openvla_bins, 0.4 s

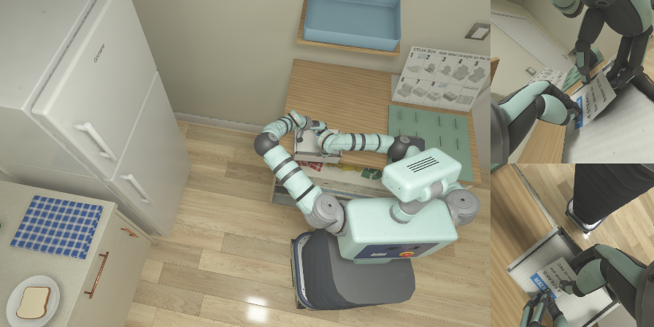R 364 -88 1444, 8 -49 87, 6 87 49, 19, tips 13 23 104, 18 55 106, 4 55 105. L 361 -140 1490, 35 37 86, -92 29 25, 0, tips 12 -40 102, 18 -39 104, 4 -39 103. Base. Camera 2250, -1 -44 -90

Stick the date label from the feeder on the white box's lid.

127 151 112 128 127 128 58 128 128 128 128 127 128 128 128 128 128 128 128 128 128 128 0 128 128 128 128 128 128 128 128 128 128 128 128
